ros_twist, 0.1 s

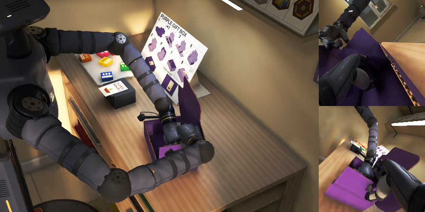R 560 -147 145, -2 47 -88, -4 88 47, 28, tips 15 17 106, 16 77 107, 7 44 74, -10 40 66, -21 39 60. L 548 -111 28, 11 -44 -89, 0 89 -45, 40, tips 14 -21 123, 24 -76 125, 6 -77 125, -10 -41 64, -21 -39 58. Base. Camera 264 -1206 1178, 16 77 -62, 98 -20 0

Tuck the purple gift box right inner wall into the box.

right_twist: {linear: {x: 0.000, y: 0.000, z: 0.000}, angular: {x: 0.00, y: 0.00, z: 0.00}}
right_gripper: {position: 0.027}
right_thumb: {thumb_x: 0.000, thumb_y: 0.000, thumb_z: 0.000}
right_index: {index_x: 0.000, index_y: 0.000, index_z: 0.000}
right_middle: {middle_x: 0.000, middle_y: 0.000, middle_z: 0.000}
right_ring: {ring_x: 0.000, ring_y: 0.000, ring_z: 0.000}
right_little: {little_x: 0.000, little_y: 0.000, little_z: 0.000}
left_twist: {linear: {x: 0.000, y: 0.000, z: 0.000}, angular: {x: 0.00, y: 0.00, z: 0.00}}
left_gripper: {position: 0.044}
left_thumb: {thumb_x: 0.000, thumb_y: 0.000, thumb_z: 0.000}
left_index: {index_x: 0.000, index_y: 0.000, index_z: 0.000}
left_middle: {middle_x: 0.000, middle_y: 0.000, middle_z: 0.000}
left_ring: {ring_x: 0.000, ring_y: 0.000, ring_z: 0.000}
left_little: {little_x: 0.000, little_y: 0.000, little_z: 0.000}
cmd_vel: {linear: {x: 0.000, y: 0.000}, angular: {z: 0.00}}
